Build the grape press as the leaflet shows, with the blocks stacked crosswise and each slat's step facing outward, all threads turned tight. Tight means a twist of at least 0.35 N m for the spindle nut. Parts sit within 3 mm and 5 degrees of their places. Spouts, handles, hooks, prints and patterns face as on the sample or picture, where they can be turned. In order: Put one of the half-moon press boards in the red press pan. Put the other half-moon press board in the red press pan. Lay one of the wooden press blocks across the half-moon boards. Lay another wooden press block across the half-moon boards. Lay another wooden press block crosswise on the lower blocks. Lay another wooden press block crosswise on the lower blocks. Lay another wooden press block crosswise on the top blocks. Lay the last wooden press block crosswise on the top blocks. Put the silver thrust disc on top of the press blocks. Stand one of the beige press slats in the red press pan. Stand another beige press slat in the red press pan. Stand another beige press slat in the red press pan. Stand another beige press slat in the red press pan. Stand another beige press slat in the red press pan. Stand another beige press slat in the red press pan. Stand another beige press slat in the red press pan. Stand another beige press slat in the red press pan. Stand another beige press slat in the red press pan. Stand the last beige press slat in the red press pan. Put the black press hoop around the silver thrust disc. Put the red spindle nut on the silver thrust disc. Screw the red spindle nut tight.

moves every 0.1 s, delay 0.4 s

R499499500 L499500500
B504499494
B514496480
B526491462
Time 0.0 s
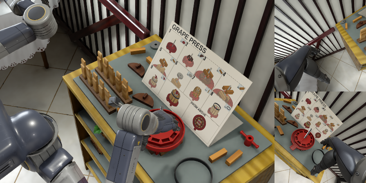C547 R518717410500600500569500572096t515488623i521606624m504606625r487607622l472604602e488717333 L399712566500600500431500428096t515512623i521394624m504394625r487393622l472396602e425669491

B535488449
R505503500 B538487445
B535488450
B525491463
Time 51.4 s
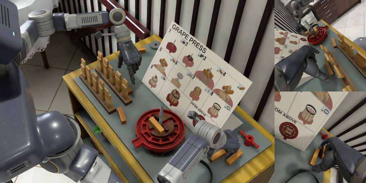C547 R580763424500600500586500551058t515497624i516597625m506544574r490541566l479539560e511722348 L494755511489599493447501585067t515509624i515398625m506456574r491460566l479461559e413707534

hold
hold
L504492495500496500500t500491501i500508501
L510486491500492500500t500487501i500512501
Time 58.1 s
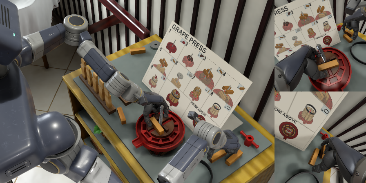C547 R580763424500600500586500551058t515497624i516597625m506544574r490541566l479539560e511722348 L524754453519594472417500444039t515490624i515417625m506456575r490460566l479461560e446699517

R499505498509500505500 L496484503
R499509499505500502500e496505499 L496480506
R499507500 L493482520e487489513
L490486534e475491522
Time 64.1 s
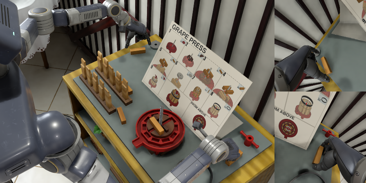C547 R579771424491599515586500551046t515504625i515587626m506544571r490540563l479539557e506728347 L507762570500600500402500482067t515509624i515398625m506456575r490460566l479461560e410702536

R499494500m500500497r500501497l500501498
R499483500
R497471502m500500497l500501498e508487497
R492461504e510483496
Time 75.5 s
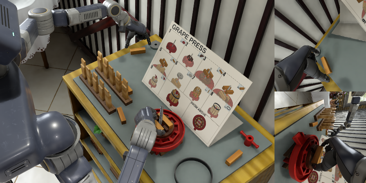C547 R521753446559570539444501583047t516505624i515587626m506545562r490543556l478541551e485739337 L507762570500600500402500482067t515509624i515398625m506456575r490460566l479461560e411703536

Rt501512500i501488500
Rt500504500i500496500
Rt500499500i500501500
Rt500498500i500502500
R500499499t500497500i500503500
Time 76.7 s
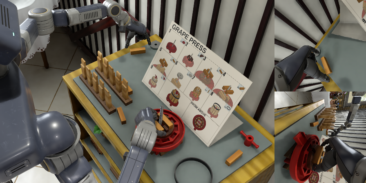C547 R521753446559570539444501583059t515496624i514597626m506544565r490542557l478541553e485740337 L507762570500600500402500482067t515509624i515398625m506456575r490460566l479461560e411703536

Rr500500502
Rr500500502
Rl500500501
R499498499t500497500i500504500r500499501 L499501499t500494501i500507501
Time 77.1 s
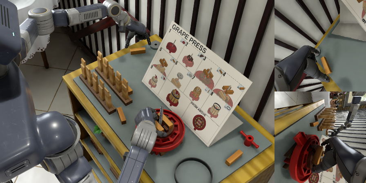C547 R521753446559570539444501583062t515494624i514599625m506543573r490541563l478540558e485739337 L507762570500600500402500482067t515509624i515398625m506456575r490460566l479461560e411703536

R499491499 L499509499t500486501i500515501
R498484498 L499517499i500514500
R497481490 L499518500t499491500i500510500
R496481479 L499515499t499498499
R497484464 L499509499t500498500m500500499
R500489455 Lt501492500i501510500m500500497r500500498l500500498
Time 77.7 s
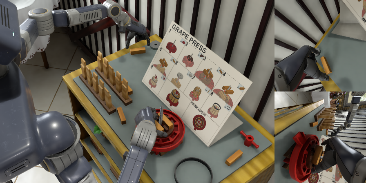C547 R521752446559570539444501583067t515491624i514602625m506543574r490540566l478539559e486739337 L507764570500600500402500482056t515502625i515406626m506456575r490460566l479461560e411704536

R508492453 Lt501490501i501511500r500500497l500500497
R517493457 Lt501487501i501513500m500500497r500500497
R529493466 Lt501486500i501514499m500500497r500500497l501500497
R538493475499500500500 Lt501485500i501515499m500500497r500500497
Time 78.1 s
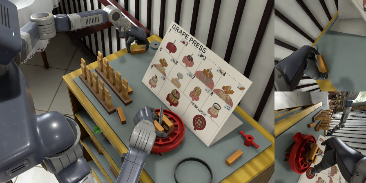C547 R520743435559570539444501583067t515491624i515602625m506543574r490540566l478539560e478735327 L507770570500600500402500482048t515498624i515413625m506456574r490460566l479461560e412707534

R539495483 Lt501484500i501516499m500500497r500500497l501499498
R535499488e517490501 Lm500500497r500500497l500500498
R524504492e511495502
R514508495e505501503 L498499499t501485500m500500497r500499497l500500498
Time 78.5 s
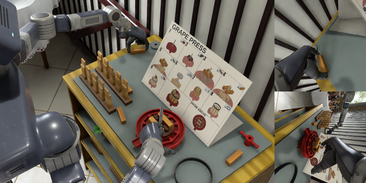C547 R529740418559570539444501583067t515491624i515602625m506543574r490540566l478539560e474730322 L507770570500600500402500482046t515496625i515414625m506456570r490460562l479461556e412707534

R506506498e502502502 L496491498
L493480495500499500500t501484500m500500497l500499498
L488467488500498499500t501484500m500499498r499499499e479480510
L484460479500497499500
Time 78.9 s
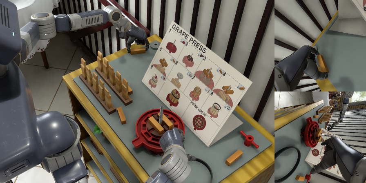C547 R542740413559571539444501583067t515491624i515602625m506543574r490540566l478539560e479728322 L507770570500600500402500482046t515497625i515414625m507456567r490460559l479461554e412707534

L486462469500496500500
L493467460500495501500r500499499l500499499
L500476453499495501500
L505484450499495500500e502481501
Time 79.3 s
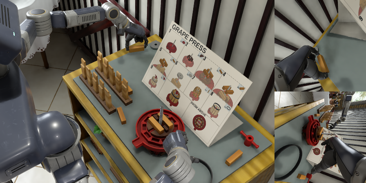C547 R544742413559571539444501583067t515491624i515602625m506543574r490540566l478539560e479729322 L504760566500600500402500480047t515496625i515414625m507455563r490458557l479460552e402700538

Re501500500 L509490449500495500500e510483500
L511493448500495500500e519488499
L511496447499494500500e522492498
L512494448499494500500e526491497
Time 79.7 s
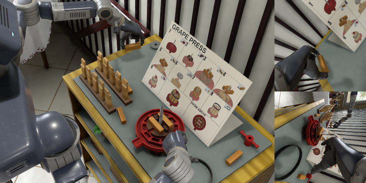C547 R543742413559571539444502583067t515491624i515602625m506543574r490540566l478539560e479728323 L501748549500600500404500473047t515496625i515414625m506455563r490458556l478459551e398690540

L511495448499494500500e529494495
L511494448500495500500e534495492
L511495448500495500500e536496490
L511495449500494500500e538497487
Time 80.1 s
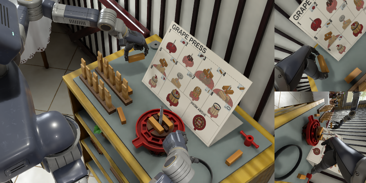C547 R544742413559571539444502583067t515491624i515602625m506543574r490540566l478539560e479729322 L506745526500600500406500465047t515496625i515414625m506455563r490458556l478459551e407686539

L511495449499494500500e540497483
L511495448499495500500e543498478
L511494448500495500500e542498475
L511495449500495500500e542499471
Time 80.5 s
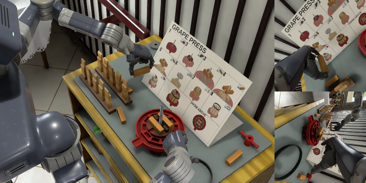C547 R544742413559571539444502583067t515491624i515602625m506543574r490540566l478539560e479728323 L511743504500600500409500458047t515496625i515414625m506455563r490458556l478459551e422684534

L511496449500495500500e539500469
R499499500 L511496451500496500500e538499464
L509500457500497500500e531503467
L509501464500497499500e525503470
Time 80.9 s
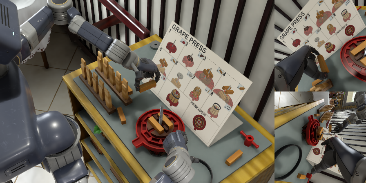C547 R544742413559571539444501583067t515491624i515602625m506543574r490540566l478539560e479729322 L516742481500600500413500451047t515496625i515414625m506455563r490458556l478459551e440683523

L507505474e518503476
L504508484500499500500
L501505493
L499501498
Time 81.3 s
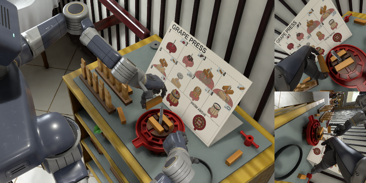C547 R544742413559571539444501583067t515491624i515602625m506543574r490540566l478539560e479729322 L520741463499600500416500446047t515496625i515414625m506455563r490458556l478459551e452683512

hold
hold
hold
hold
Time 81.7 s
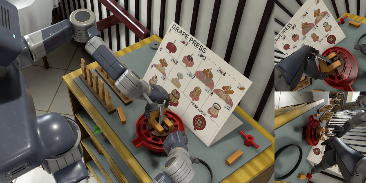C547 R544742413559571539444501583067t515491624i515602625m506543574r490540566l478539560e480729322 L523743454500600500417500444047t515496625i515414625m506455563r490458556l478459551e457684505

R498499501 L499500501
hold
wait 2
L500504500500499499500
L501508499499498499500
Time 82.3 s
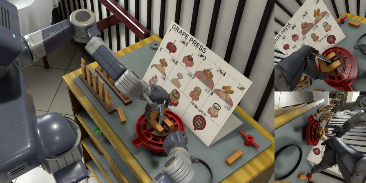C547 R544742413559571539444501583067t515491624i515602625m506543574r490540566l478539560e479729322 L523743455500600500417500444047t515496625i515414625m506455563r490458556l478459551e457684505

L500509499
L499507500
hold
hold
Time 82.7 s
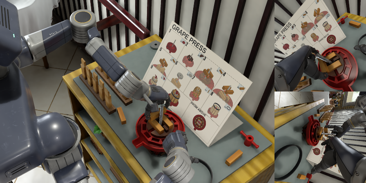C547 R544742413559571539444501583067t515491624i515602625m506543574r490540566l478539560e479729322 L523745454500600500418500443047t515496625i515414625m506455563r490458556l478459551e457685505

hold
Lt501488500i501512500
L498500500t500496500i500504500
L498499500t500501500i500499500
Lt500502500i500498500
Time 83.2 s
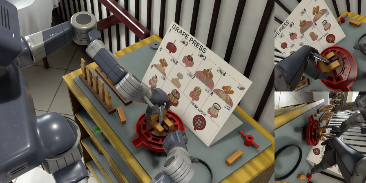C547 R544742413559571539444501583067t515491624i515602625m506543574r490540566l478539560e479729322 L524747454500600499418500443048t515497624i515414625m506455563r490458556l478459551e457687504

Lt500503500i500497500
Lt500504500i500496500
Lt500508500i500489500m500501505r500500503l500500503
Lt500505500m500500506r500501504l500501503
Lm500500506r500500505l501502506
L499498500t500503500i501496500m500500506r500501505l500501504
L499491500m500501505r500500503l500500503
R497499501 L498483502i500498500r500500502l500500502
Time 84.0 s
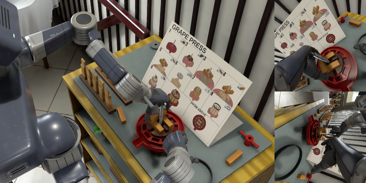C547 R544742413559571539444501583067t515491624i515602625m506543574r490540566l478539560e479729322 L524747454500600499418500443061t515505625i514403625m507456566r490458558l478459552e457687504

R490496504499500501500 L497484511500504500500r500500502e493488510
R481493509498501503500 L495489521500509500500l501500501e485491521
R468497517496503506500 L495496527500513500500m500500501l501500501
R458504523494504509500 L496503529500517500500r500501501
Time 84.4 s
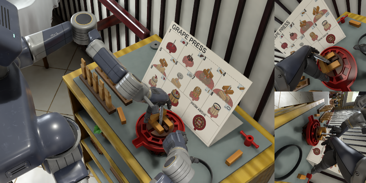C547 R544742413559571539444501583067t515491624i515602625m506543574r490540566l478539560e479729322 L524744454500600499418500443067t515508624i515397625m506456573r490459563l478460557e457685505

R454508525493505511500 L497506528500518500500
R454509525493506512500e521494508 L497506527500518500500r500501501l500500501
R456510528493506513500e529495515 L497507525500518500500
R458511531493506514500e536499526 L496507524500518500500
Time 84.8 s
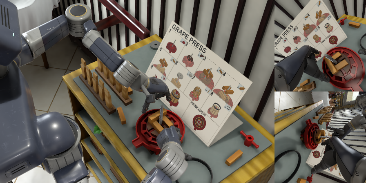C547 R533741418555576534446501584067t515491624i515602625m506543574r490540566l478539560e481727322 L523741463500600500410500456066t515509624i515399625m506457574r490459565l479461559e448684516

R461512536493506515500e539503537 L495507524500518500500e475504517
R465512540493507515500e539505546 L494507524500518500500e476504515
R470511543494507515500e535505553 L492507523500518500500e476507514
R473511545495506515500e528505556 L490507522500518500500e477509512
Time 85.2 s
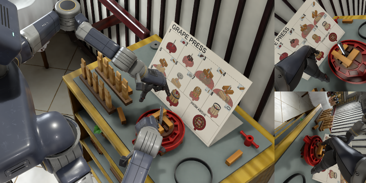C547 R514746430542588521453501588067t515491624i515602625m506543574r490540566l478539560e493725329 L522744475500600500402500482066t515509624i515399625m506457574r490460566l479461560e437686526

R476512547495506514500 L489506521500519500500e478511510
R479513547495506513500 L488506520500519500500e480513508
R482513543497505511500 L486507519500518500500e480514507
R485512536498504509500 L484507518500518499500e483514505
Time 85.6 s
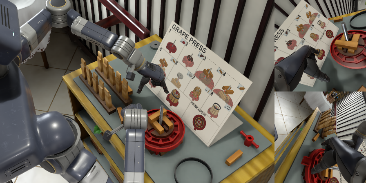C547 R501751445526596510461501592067t515491624i515602625m506543574r490540566l478539560e505727344 L520747484499600500400499505066t515509624i515399625m506457574r490460566l479461560e430688531

R489513524499502506500 L483507517500518500500
R493512514500501504500 L482507515500519500500
R496508506 L481507514501519500500
L480507514501519500500
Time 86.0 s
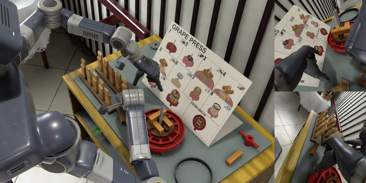C547 R491758466505600501469501595067t515491624i515602625m506543574r490540566l478539560e513729371 L515751494500600500406500535066t515509624i515399625m506457574r490460566l479461560e418694535

L479507514500518500500
L478508514500518500500e491509500
L478510515500519500500e493506500
L478511515500518500500
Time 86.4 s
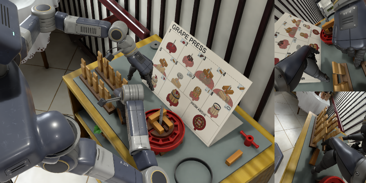C547 R488762472500600499471500596067t515491624i515602625m506543574r490540566l478539560e512730375 L507754501500600500420500560066t515509624i515399625m506457574r490460566l479461560e412701536

L483513511500513500500
L488513507501507500500
L493508503501503500500
hold
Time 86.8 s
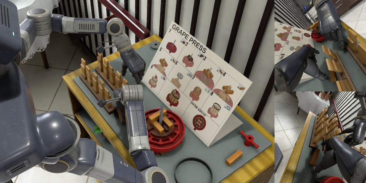C547 R488762472500600500471500596067t515491624i515602625m506543574r490540566l478539560e512731374 L498758508500600499439500579066t515509624i515399625m506457574r490460566l479461560e407705536

hold
hold
hold
hold
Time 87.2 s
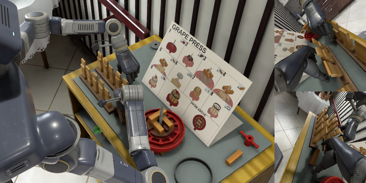C547 R488762472500600500471500596067t515491624i515602625m506543574r490540566l478539560e512731374 L494762511500600500447500585066t515509624i515399625m506457574r490460566l479461560e406707536

R500499499 L500499498
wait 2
R500500499 L500500499
hold
R499501499t500505500i500497500
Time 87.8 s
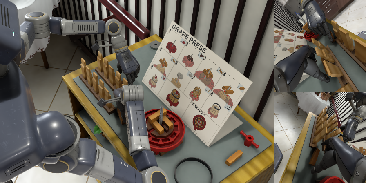C547 R489762472500600500471500596067t515491624i515602625m506543574r490540566l478539560e512730374 L494762511500600500447500585066t515509624i515399625m506457574r490460566l479461560e406707536

R499509499t500513500i500489500
R500518499t500512500
R500519499t500511500i500493499
R500515499
R500508499t500502500
R499503499t501506500i501493500m500500499
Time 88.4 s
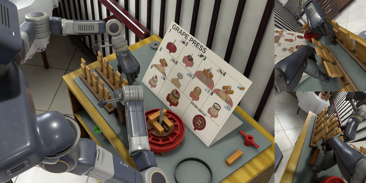C547 R489765472500600500471500596053t515500624i515593627m506543574r490540566l478539560e511732374 L494763510500600500447500585066t515509624i515399625m506457574r490460566l479461560e406707536

Rt501512500i501487500m500500497r500500497l501500498
Rt500516500i501484500
Rm500500497r500500497l501500497
Rt501516499i501484500m500500497r500500497
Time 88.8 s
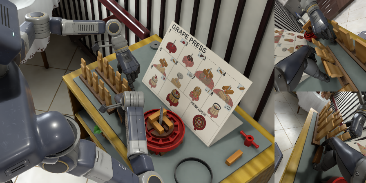C547 R489771472500600500471500596047t515505624i514590625m506543574r490540566l478539560e509734373 L494763510500600500447500585066t515509624i515399625m506457574r490460566l479461560e406707536

Rt501516499m500500497r500500497l501500498
Rm500500497r500500497l500500498
hold
R500498499m500500497r500501497l500500498
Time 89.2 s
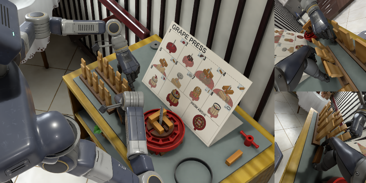C547 R489771472500600500471500596045t515506624i515589625m506543570r490540562l479540557e509734373 L494763510500600500447500585066t515509624i515399625m506457574r490460566l479461560e406707536

R500490499500501500500
R499478499500503500500m500500497l500501498
R500464499500508500500e511486506
R502454498500513499500m500501498r499501499l500501498e514481508
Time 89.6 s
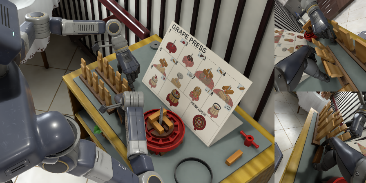C547 R489771472500600500471500596045t515507624i515589625m506544567r490540559l479540554e509734373 L494763510500600500447500585066t515509624i515399625m506457574r490460566l479461560e406707536

R506451495500516500500e514481507
R510452491500517500500e513481505
R516456487500518500500r500502499l500501499e512481501
R521461484500518500500e510481496
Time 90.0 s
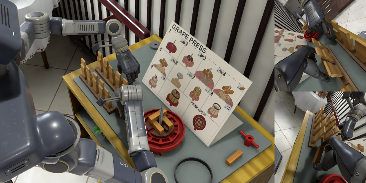C547 R490756472500600500482500598045t515507624i515589625m506544563r490541557l478541552e513729375 L494762510500600500447500585066t515509624i515399625m506457574r490460566l479461560e406707536

R526467482500518500500
R528471480500518500500
R530476478500518500500
R531479477500518500500
